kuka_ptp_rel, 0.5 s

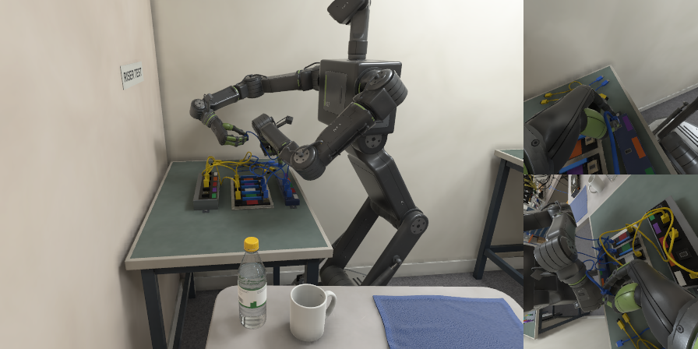R joints 79 41 -93 67 137 -100 0, 391 -194 197, -96 10 -26, 24 75 -61, 4, tips 15 37 124, 24 56 125, 5 55 125, -10 43 56, -22 42 51. L joints 47 0 -71 93 -105 76 166, 247 -170 91, -34 6 -94, 18 98 0, 0, tips 15 -36 124, 16 -55 125, 6 -45 63, -10 -42 56, -22 -42 51. Torso joints 458. Base. Camera 695 1154 553, -25 -90 -35, -96 27 -1

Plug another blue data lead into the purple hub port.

R: PTP_REL {A1 -0.03, A2 -0.32, A3 0.03, A4 -0.32, A5 -0.01, A6 -0.01, A7 0.01}
R: GRIP(0.0)
L: PTP_REL {A1 -0.23, A2 -0.38, A3 -0.26, A4 -1.08, A5 -0.16, A6 -0.46, A7 -0.73}
